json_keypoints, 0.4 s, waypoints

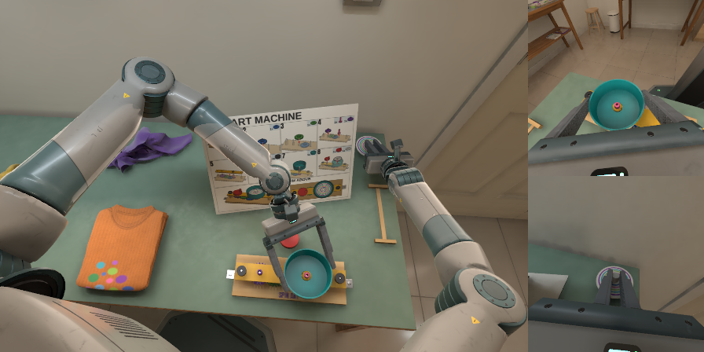R 904 -136 34, 72 48 -50, 55 -83 0, 16. L 402 -145 85, -44 -63 -64, -82 57 0, 119. Base. Camera 217 -143 832, 43 27 -86, 52 -86 -2
{"right": {"points": [816.9, -192.9, 94.7, 893.5, -120.6, 34.5, 913.5, -150.8, 34.5]}, "left": {"points": [454.6, -69.5, 162.7, 344.9, -105.4, 85.7, 459.6, -184.4, 85.2]}, "base": [0.0, 0.0, 0.000]}

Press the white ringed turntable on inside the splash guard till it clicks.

{"right": {"points": [816.0, -191.6, 95.9, 897.4, -126.3, 35.7, 908.3, -143.1, 35.7]}, "left": {"points": [453.2, -69.0, 164.3, 348.5, -108.4, 86.3, 455.6, -181.3, 87.1]}, "base": [0.5, -0.1, -0.001]}
